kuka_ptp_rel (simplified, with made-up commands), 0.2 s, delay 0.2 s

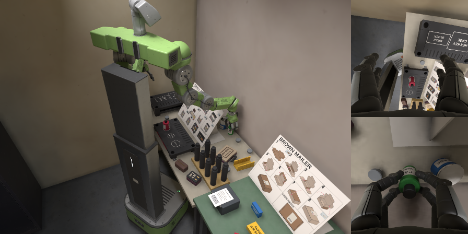R joints 18 18 24 30 21 -79 -55, 548 -350 784, 8 -4 -100, 50 86 0, 22, tips 20 -18 146, 18 20 146, -18 19 146, -18 -19 146. L joints 30 -35 85 64 117 152 -118, 385 371 1050, 0 0 -100, 91 -43 0, 126, tips 18 74 147, 18 -74 147, -18 -74 147, -18 74 147. Torso joints 842. Base. Camera -826 -866 2022, 62 48 -62, 59 -81 -3

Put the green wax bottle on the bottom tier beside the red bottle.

R: PTP_REL {A1 0.00, A2 -0.53, A3 0.83, A4 0.43, A5 0.37, A6 -0.97, A7 0.35}
R: GRIP(7.4)
L: PTP_REL {A1 -0.07, A2 0.13, A3 -0.05, A4 -0.10, A5 -0.02, A6 0.00, A7 0.06}
